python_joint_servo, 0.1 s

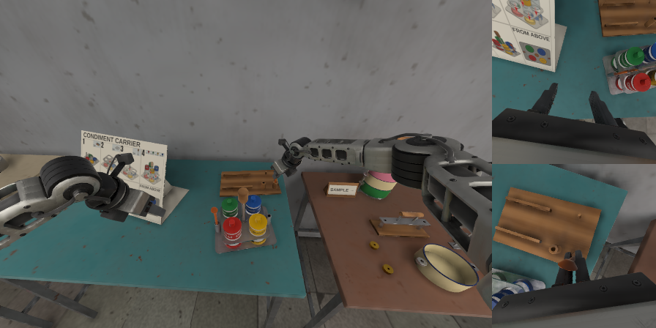R joints 81 39 -106 62 -88 42 4, 630 -275 86, 41 15 -90, 34 -94 0, 7. L joints 56 51 -58 117 -121 82 30, 465 173 188, 38 -19 -90, -47 -88 -2, 60. Torso joints 469. Base. Camera 125 -20 557, 78 -18 -60, -23 -97 0
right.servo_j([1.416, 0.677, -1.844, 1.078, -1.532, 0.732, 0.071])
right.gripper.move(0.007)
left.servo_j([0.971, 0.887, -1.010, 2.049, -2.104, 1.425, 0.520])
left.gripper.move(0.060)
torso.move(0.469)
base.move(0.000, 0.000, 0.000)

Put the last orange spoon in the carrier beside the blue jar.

right.servo_j([1.515, 0.717, -1.885, 1.170, -1.522, 0.777, 0.119])
right.gripper.move(0.000)
left.servo_j([0.969, 0.886, -1.011, 2.048, -2.105, 1.423, 0.520])
